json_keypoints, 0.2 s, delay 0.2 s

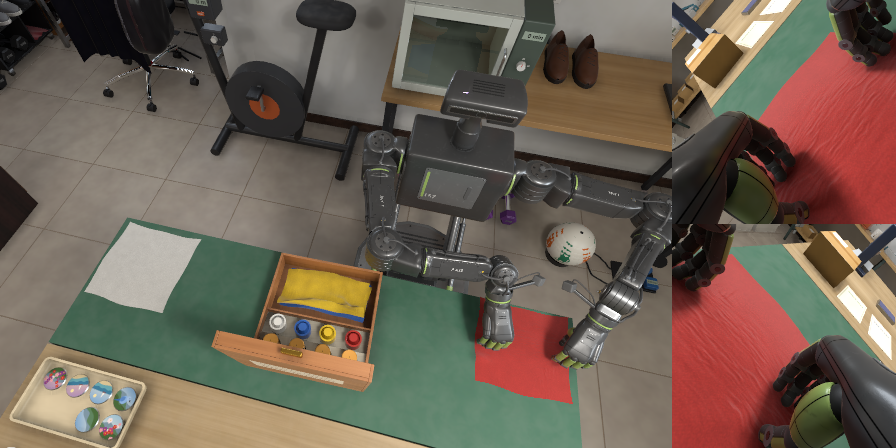R 432 196 775, 2 0 -100, 95 31 2, 30, tips 15 12 125, 21 62 125, 4 52 125, -12 52 122, -28 56 110. L 431 372 775, 2 -2 -100, -94 34 -3, 31, tips 15 -11 124, 21 -62 125, 4 -53 126, -13 -49 122, -28 -51 109. Base. Camera 861 -153 1864, -53 -12 -84, -24 97 1
{"right": {"points": [429.9, 195.3, 895.3, 408.7, 187.9, 774.8, 456.2, 203.4, 775.9], "thumb": [15.2, 11.9, 124.6], "index": [20.6, 61.8, 125.2], "middle": [4.2, 51.8, 125.4], "ring": [-12.4, 52.4, 121.9], "little": [-28.0, 56.1, 109.7]}, "left": {"points": [428.9, 373.6, 895.3, 407.5, 380.6, 774.7, 455.5, 363.0, 776.0], "thumb": [14.9, -11.3, 124.3], "index": [21.5, -62.1, 125.3], "middle": [4.3, -52.8, 125.6], "ring": [-12.5, -48.9, 121.9], "little": [-27.8, -51.0, 109.2]}, "base": [0.0, 0.0, 0.000]}

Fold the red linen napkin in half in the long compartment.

{"right": {"points": [429.4, 195.1, 892.2, 423.3, 192.1, 772.0, 442.3, 198.3, 772.5], "thumb": [16.2, 40.0, 119.6], "index": [20.6, 50.8, 122.2], "middle": [4.2, 44.7, 122.6], "ring": [-12.5, 50.3, 122.0], "little": [-27.1, 52.1, 109.0]}, "left": {"points": [427.9, 374.1, 893.0, 419.8, 375.8, 772.7, 441.5, 367.9, 773.4], "thumb": [16.8, -38.1, 120.3], "index": [20.5, -52.2, 122.3], "middle": [4.2, -45.7, 123.1], "ring": [-12.5, -51.4, 121.4], "little": [-27.9, -52.7, 109.2]}, "base": [0.0, 0.1, 0.000]}
